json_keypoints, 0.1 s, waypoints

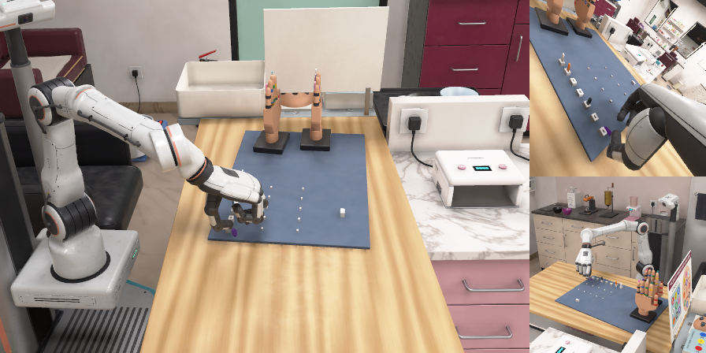R 563 -186 30, 4 2 -100, 90 44 4, 12, tips 24 43 154, 25 90 157, 9 62 104, -14 58 93, -31 56 84. Base. Camera 728 -1307 823, -8 86 -50, 100 8 -2
{"arm": {"points": [558.4, -188.4, 150.3, 548.2, -193.0, 29.7, 577.0, -179.1, 31.0], "thumb": [24.0, 43.1, 154.2], "index": [24.6, 90.2, 156.6], "middle": [8.8, 62.5, 103.6], "ring": [-14.2, 58.1, 92.6], "little": [-30.5, 55.7, 84.2]}, "base": [0.0, 0.0, 0.000]}

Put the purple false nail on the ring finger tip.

{"arm": {"points": [553.2, -189.7, 145.0, 541.7, -194.7, 24.6, 570.2, -180.9, 25.5], "thumb": [24.0, 43.1, 154.1], "index": [24.4, 90.5, 156.5], "middle": [8.7, 62.1, 105.0], "ring": [-14.2, 57.1, 93.6], "little": [-30.4, 55.5, 84.8]}, "base": [-0.1, 0.4, 0.000]}
